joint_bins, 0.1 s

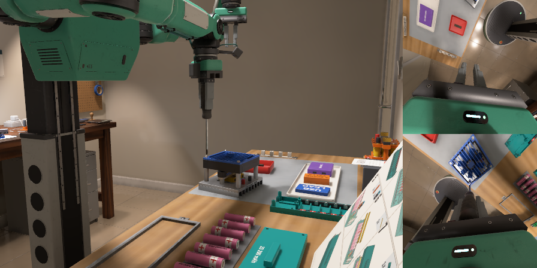R joints 84 18 -93 109 -96 87 -138, 466 20 244, -1 0 -100, 76 -64 -1, 29. L joints 95 73 -70 127 107 -108 -17, 415 341 442, 0 -1 -100, -96 -27 0, 18. Torso joints 794. Base. Camera 877 -852 309, -43 89 -15, 90 44 -1

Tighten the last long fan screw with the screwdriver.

127 128 127 128 127 128 131 0 128 128 128 128 128 128 128 41 128 128 128 128
